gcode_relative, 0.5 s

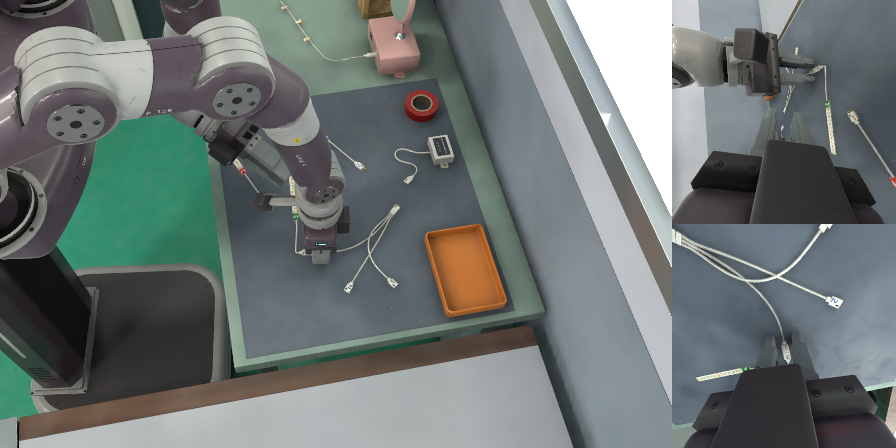R 456 -82 14, 1 0 -100, -1 -100 0, 24. L 397 12 104, 76 -48 -43, -36 24 -90, 24. Base. Camera 440 -646 1086, 4 49 -87, 100 -5 1

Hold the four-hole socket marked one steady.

T1 G91 G1 X0.2 Y0.5 Z-1.2
